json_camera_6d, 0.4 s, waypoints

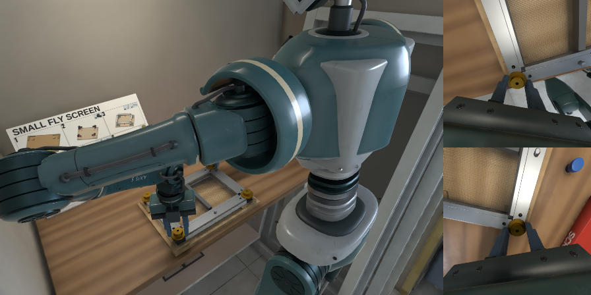R -38 54 1026, 4 84 54, -90 -20 39, 35. L -119 225 768, 3 84 54, 99 -10 9, 35. Base. Camera 1479, -4 -84 -54
{"right": {"position": [-0.038, 0.054, 1.026], "rotation": [-0.434, 0.502, -0.748, -0.900, -0.204, 0.386], "gripper": 0.035}, "left": {"position": [-0.119, 0.225, 0.768], "rotation": [-0.132, -0.535, 0.834, 0.991, -0.101, 0.092], "gripper": 0.035}, "base": [0.000, 0.000, 0.000]}

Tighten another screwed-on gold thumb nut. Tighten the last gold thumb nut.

{"right": {"position": [-0.038, 0.052, 1.025], "rotation": [0.496, 0.455, -0.740, -0.867, 0.301, -0.397], "gripper": 0.035}, "left": {"position": [-0.119, 0.222, 0.766], "rotation": [-0.891, -0.218, 0.397, 0.452, -0.495, 0.742], "gripper": 0.035}, "base": [-0.001, 0.000, 0.000]}
